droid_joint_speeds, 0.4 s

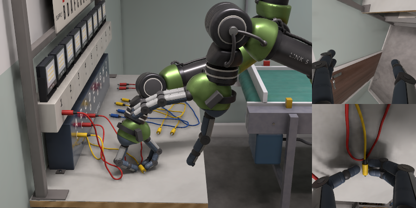R joints -17 2 76 15 -46 164, 467 -70 2, -15 3 -99, -88 -47 12, 16, tips 0 -16 128, 12 16 130, -12 16 131. L joints 6 -25 140 0 -109 0, 389 252 260, 71 7 -70, -70 -7 -71, 126, tips 0 75 145, 12 -74 147, -12 -74 147. Torso joints 733. Base. Camera 367 1064 645, 5 -93 -37, -100 -4 -2

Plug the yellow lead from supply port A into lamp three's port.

[0.00, 0.00, -0.02, 0.01, 0.01, -0.01, 0.96, 0.000, 0.010, 0.000, 0.000, -0.016, 0.000, 0.000, -0.017, 0.000, 0.00, 0.00, 0.00, 0.00, 0.00, 0.00, 0.00, 0.000, 0.000, 0.000, 0.000, 0.000, 0.000, 0.000, 0.000, 0.000, -0.001, 0.000, 0.000, 0.000]
